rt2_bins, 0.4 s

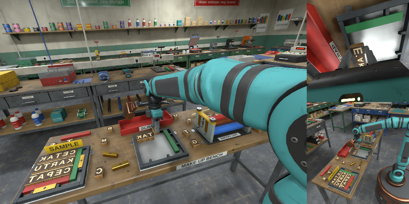R 606 -39 69, -1 1 -100, -99 16 1, 41. Camera 71 209 498, 82 -37 -43, -43 -90 -5

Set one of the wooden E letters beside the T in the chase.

0 128 127 128 128 128 128 179
